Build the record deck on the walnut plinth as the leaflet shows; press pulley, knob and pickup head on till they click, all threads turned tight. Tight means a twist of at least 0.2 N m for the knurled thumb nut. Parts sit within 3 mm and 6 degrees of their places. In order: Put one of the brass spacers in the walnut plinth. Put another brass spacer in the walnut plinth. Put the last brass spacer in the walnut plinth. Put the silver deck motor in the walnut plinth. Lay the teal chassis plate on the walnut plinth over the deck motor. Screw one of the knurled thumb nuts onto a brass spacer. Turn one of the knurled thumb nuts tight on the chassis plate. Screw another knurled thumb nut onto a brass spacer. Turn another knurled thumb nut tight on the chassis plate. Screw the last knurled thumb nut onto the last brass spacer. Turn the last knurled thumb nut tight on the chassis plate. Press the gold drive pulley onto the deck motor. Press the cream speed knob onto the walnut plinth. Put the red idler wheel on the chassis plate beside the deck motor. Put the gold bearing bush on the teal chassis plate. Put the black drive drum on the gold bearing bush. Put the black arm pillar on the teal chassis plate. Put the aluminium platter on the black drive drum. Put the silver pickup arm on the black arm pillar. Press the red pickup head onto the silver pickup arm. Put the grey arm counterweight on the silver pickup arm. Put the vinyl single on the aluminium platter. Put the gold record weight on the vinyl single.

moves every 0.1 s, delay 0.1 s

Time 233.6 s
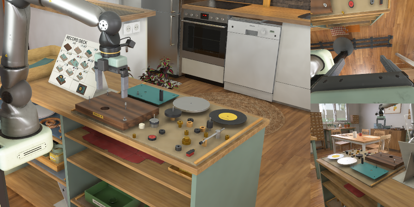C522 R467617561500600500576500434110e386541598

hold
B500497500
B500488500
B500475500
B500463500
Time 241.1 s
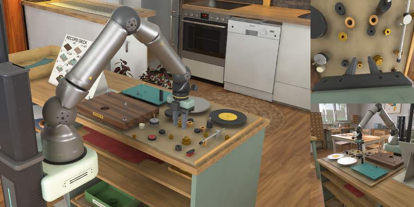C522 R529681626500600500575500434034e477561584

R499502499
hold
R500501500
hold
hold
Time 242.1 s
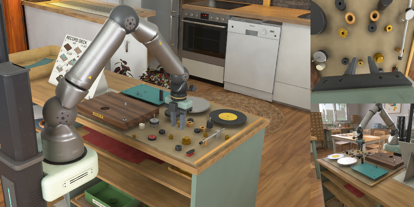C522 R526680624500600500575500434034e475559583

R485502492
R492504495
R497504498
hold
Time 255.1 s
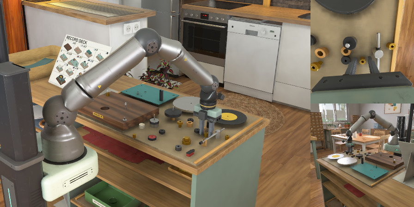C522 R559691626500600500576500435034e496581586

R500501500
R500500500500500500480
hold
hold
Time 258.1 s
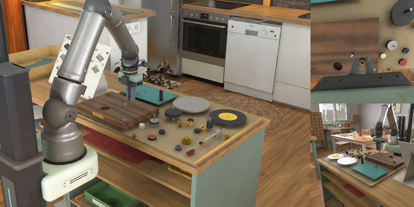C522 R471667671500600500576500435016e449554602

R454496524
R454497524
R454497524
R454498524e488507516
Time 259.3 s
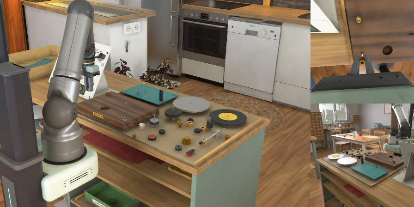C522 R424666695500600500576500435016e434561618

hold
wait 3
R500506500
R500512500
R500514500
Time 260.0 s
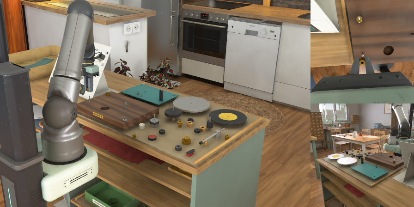C522 R424668695500600500576500435016e434562619

R500513500
R500512500
R501511500
R500513500
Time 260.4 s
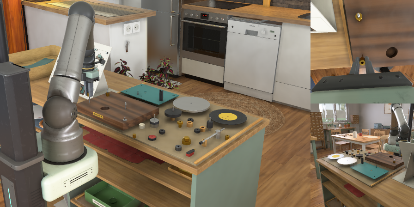C522 R424673695500600500576500435016e434563621

R500515500
R500514500
R500511500
R500507500
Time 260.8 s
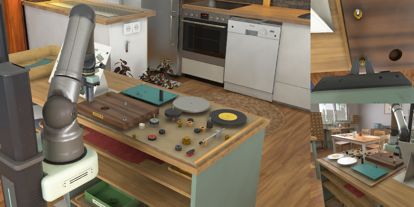C522 R424680695500600500576500435016e435566624

R500504500
hold
hold
R500500500500500500514
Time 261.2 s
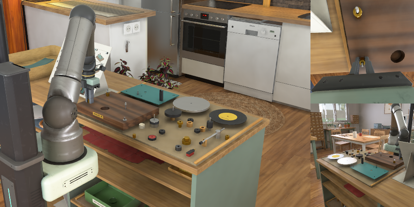C522 R424682695500600500576500435016e435567625

hold
hold
hold
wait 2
R500491500
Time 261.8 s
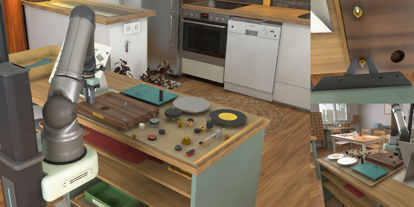C522 R424682695500600500576500435030e435567625

R501481499
R508472495500501500500
R518467491500502500500
R531473485499505500500
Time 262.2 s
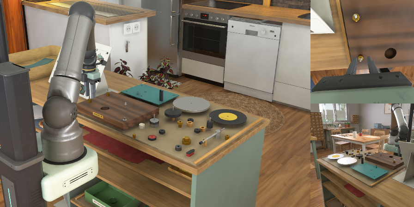C522 R428670693500600501575500434030e436561618

R542482481499509500500
R547489478500511500500
R547493477500512500500
R548496477500513500500
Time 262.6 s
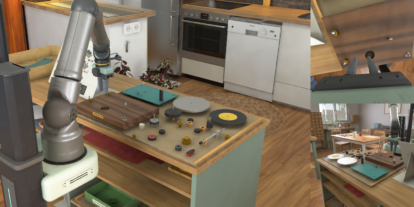C522 R448664683500600500563500423030e441555608

R548498477500514500500
R548500477499515500500
R548501478499515500504
R548502477500516500500e516499490
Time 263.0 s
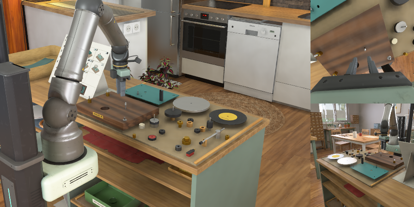C522 R470664673500600500544500410034e447554603

R547503477500516499500e516500490
R548504477500517499500
R548504477500517500500
R548504477500517500500
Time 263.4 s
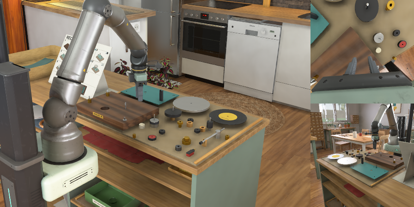C522 R491665663500600500519500402034e454554599

R547505477500517500500
R547506477500518500500
R548506477500518499500
R548506478500517499500
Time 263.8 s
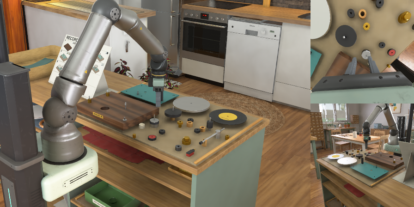C522 R513668653500600500492500400034e462557598

R547507478500516500500
R548508477500516500500
R547508477500516500500
R547508477500516500500
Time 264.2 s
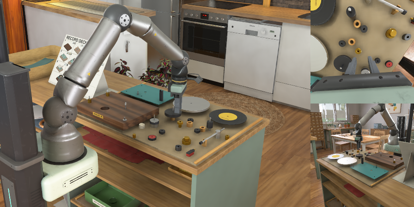C522 R534671643500600500467500406034e472564598

R547508477500515499500
R547509478500514499500
R547509478500513500500
R547510477500512500500
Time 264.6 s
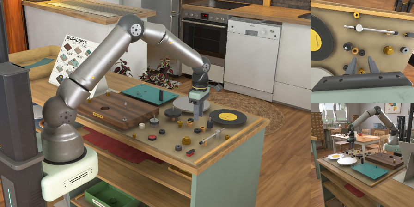C522 R556675632499600500447500415034e484573598

R546511478500511499500
R543511480500509499500
R538511482500506500500
R528509486500503500500
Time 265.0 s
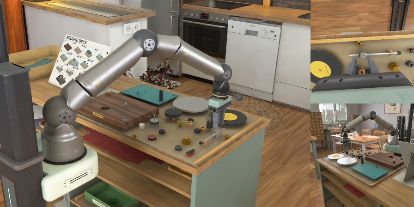C522 R575680623499600500436499424034e496587595

R517507492
R508504497
R504503499
R501501500
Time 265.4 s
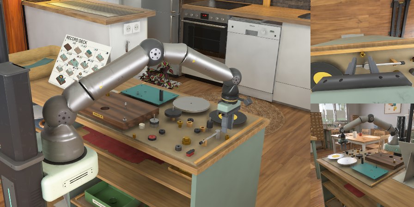C522 R580682621499600500435499424034e500592594

hold
hold
hold
hold
R500505499
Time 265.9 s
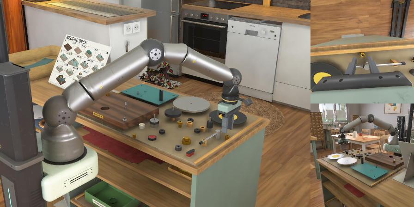C522 R580682621500600500435500424034e500591594

R499511498
R499516499
R500517500
R500515500
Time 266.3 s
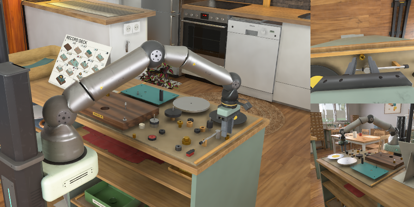C522 R579688621500600500435500424034e501594595

R500510499
R500505500
R500503500
hold
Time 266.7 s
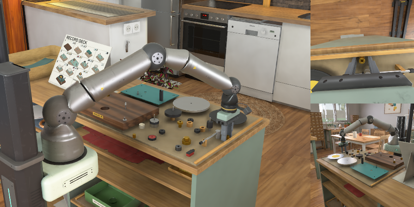C522 R579691620500600500435500424034e501595595

hold
R500500500500500500479
hold
hold
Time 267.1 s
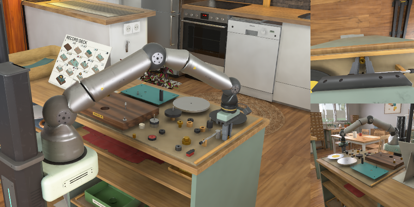C522 R579691620500600500435500424016e501595595

hold
R500500500500500500496
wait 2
R500492500
R500484500
R497478502
R491476505
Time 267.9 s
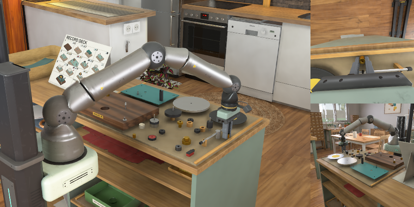C522 R579687620500600500435500424016e500592595

R477478511e484473501
R466482517
R459485521
R457488522
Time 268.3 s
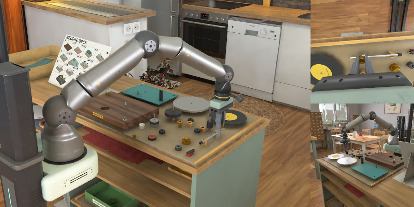C522 R568678626500600500435500424016e490579597

R456489522
R456490522
R456491522
R457492522
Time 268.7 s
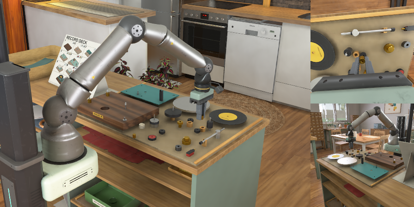C522 R548673636500600500435500424016e477568600

R456493522
R456493522
R456493523
R456494523
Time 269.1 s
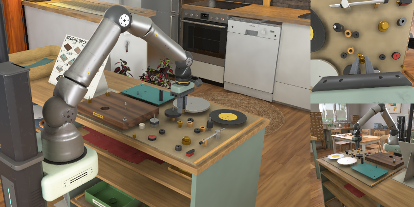C522 R531670645500600500435500424016e468563602

R456495522
R456494522500501500500
R456494523
R456496523
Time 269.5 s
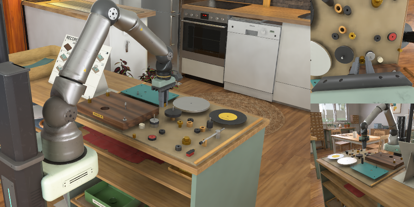C522 R508667656500600500434500425016e454557604

R456497522
R456496522
R455496522e484497502
R456498522
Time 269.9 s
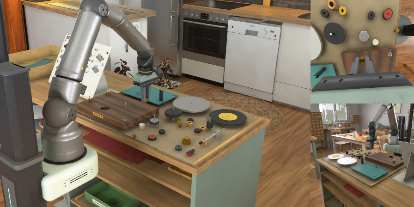C522 R488666666500600500434500425016e446555605

R461500520
R466500518
R476501512
R486502507
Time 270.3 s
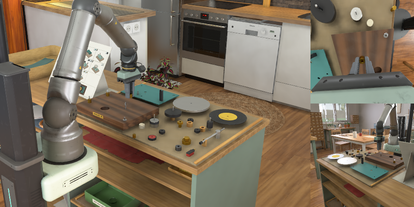C522 R472666675500600500434500425016e440555608

R493502504
R497502502
hold
hold
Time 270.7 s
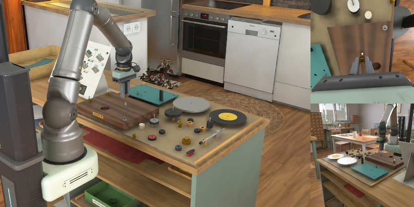C522 R469666676500600500434500425016e439555609

hold
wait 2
R500506500
R500512500
R500514500
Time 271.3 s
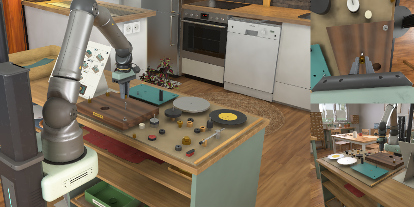C522 R469669676500600500434500425016e440556610

R500513499
R500512499
R501511500
R500513500
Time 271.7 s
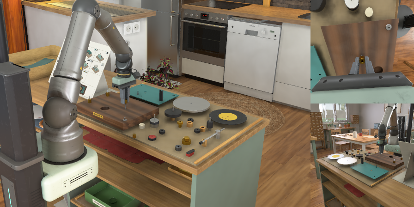C522 R469675676500600500434500425016e441558613

R500515500
R500514501
R500511500
R500506500
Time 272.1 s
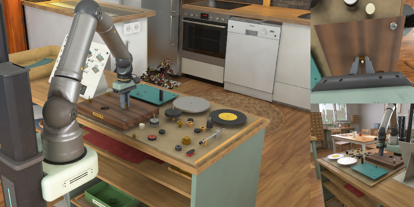C522 R469681676500600500434500425016e442560615

R500503500
hold
R500501500
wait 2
R500501500500500500514
hold
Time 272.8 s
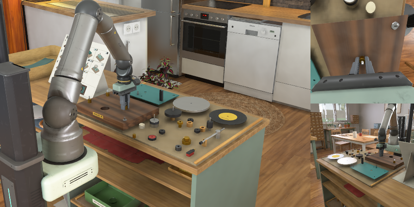C522 R469682676500600500434500425016e442561616

hold
R500500500
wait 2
R501492499
R504484497
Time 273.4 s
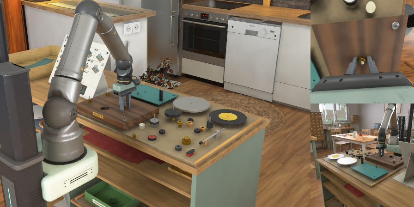C522 R469681676500600500434500425030e442560615

R515478489
R527477481500500500528
R535485475
R538495472
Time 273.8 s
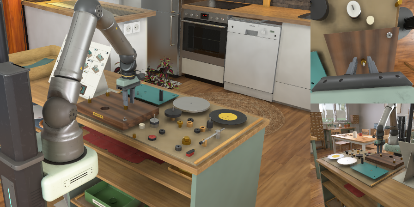C522 R478672670500600500434500425045e444556608

R540503471
R540507471
R536511474
R529513478
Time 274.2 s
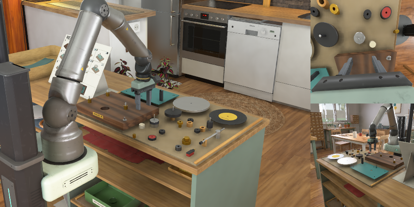C522 R493673658500600500434500425058e450556605

R519511485
R511509492
R505506497
R502503499
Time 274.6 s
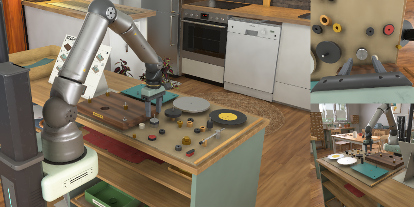C522 R503678651500600500434500425058e456558604

hold
hold
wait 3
R500505500
R501511499
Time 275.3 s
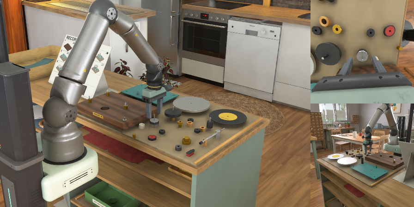C522 R503679651500600500434500425058e457558605

R501515499
R500516500
R500513500
R500508500
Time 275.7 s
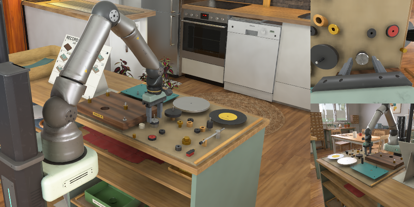C522 R503686651500600500434500425058e459561608

R500504500
R500502500
hold
R500500500500500500474
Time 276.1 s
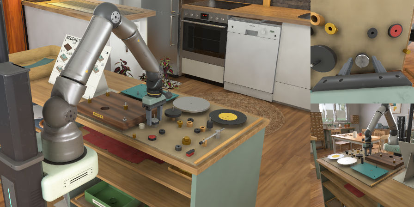C522 R503687651500600500434500425058e460562608

hold
hold
hold
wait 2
R500492501
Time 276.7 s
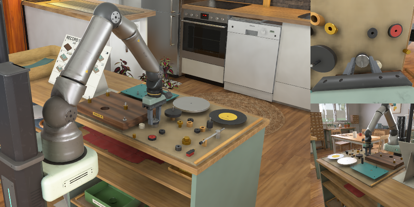C522 R503687651500600500434500425041e460562608

R498482502
R488471505
R478464510
R468466514
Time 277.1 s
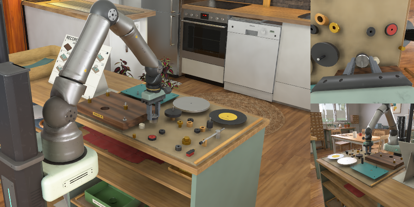C522 R500678653500600500434500425041e453556604

R461474517
R456483520e480491494
R454488521e482494497
R454492521
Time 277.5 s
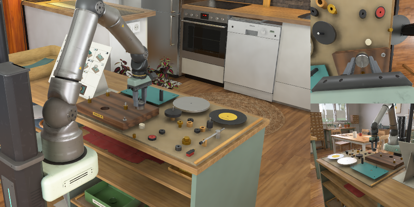C522 R482667661500600500434500425041e443552601

R453495522
R453498522
R454501521
R457504519
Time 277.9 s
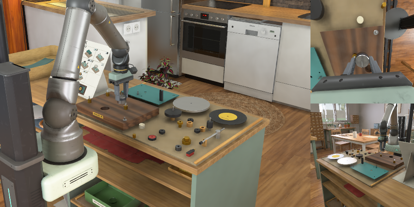C522 R461666670500600500434500425041e435552604

R462506517
R474507512
R485506507
R493504503
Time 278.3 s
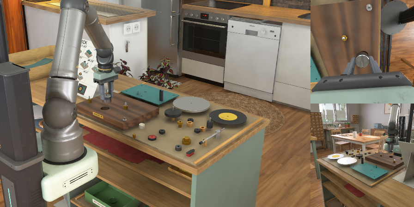C522 R446669677500600499434500425041e431554608

R497502501
hold
R500500500
hold
hold
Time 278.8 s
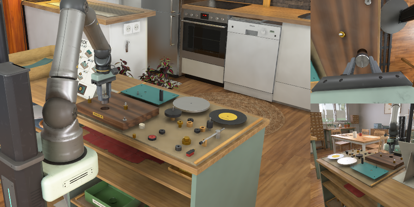C522 R445670677500600500434500425041e430554609

hold
R500506500
R500513500
R500516500
R500515499
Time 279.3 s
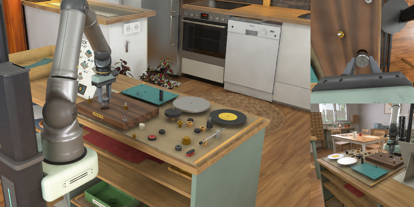C522 R445674677500600500434500425041e431556611

R500512499
R500509500
R500509500
R500509500
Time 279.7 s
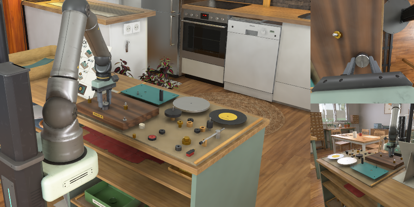C522 R445679677500600500434500425041e431558614

R500506500
R500503500
hold
hold
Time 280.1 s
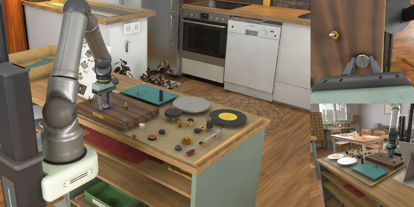C522 R445681677500600500434500425041e432558615

R500502500500500500513
hold
hold
hold
hold
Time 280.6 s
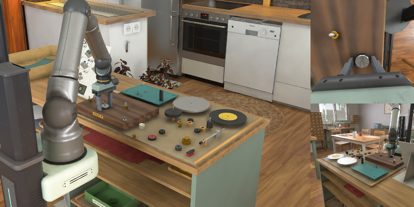C522 R445682677500600500434500425054e432558615

hold
R500492500
R502482501500499500500
R510470505500492500500
R520464511500485500500
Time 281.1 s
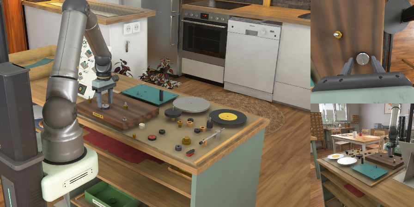C522 R447674678500600500439500421054e432556612

R532468518500478500500
R539478522500472500477
R544488524500469500500
R545492525500467500500
